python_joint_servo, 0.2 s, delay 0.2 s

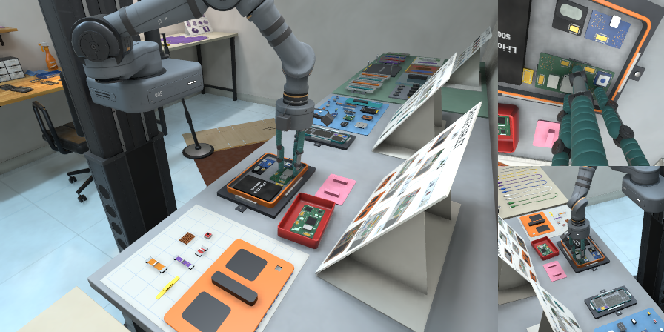R joints 59 -97 62 80 -12 45 146, 488 136 33, 0 0 -100, -86 50 0, 40. Torso joints 860. Base. Camera 800 -539 488, -48 71 -52, 83 55 -2
arm.servo_j([1.029, -1.691, 1.087, 1.389, -0.203, 0.781, 2.556])
arm.gripper.move(0.040)
torso.move(0.860)
base.move(0.000, 0.000, 0.000)

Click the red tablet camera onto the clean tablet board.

arm.servo_j([1.031, -1.694, 1.077, 1.395, -0.206, 0.784, 2.556])
